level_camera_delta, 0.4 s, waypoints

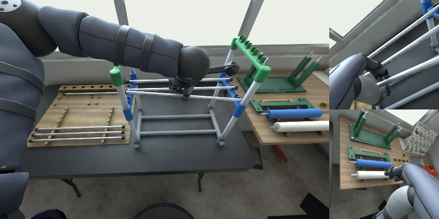R 470 266 208, 0 100 0, 56 0 83, 96, tips 15 -12 123, 21 106 124, 4 106 125, -13 107 122, -28 104 102. L 69 349 364, 2 100 0, 6 0 -100, 6, tips 16 -38 123, 24 -60 125, 6 -58 124, -10 -42 57, -22 -42 52. Base. Head 6 49. Camera 610, 0 75 66, 100 0 0

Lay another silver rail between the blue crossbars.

R500500500500499500500 L500500500500499501519t499511502i500493501m500490501r500501506l501502505 E501500
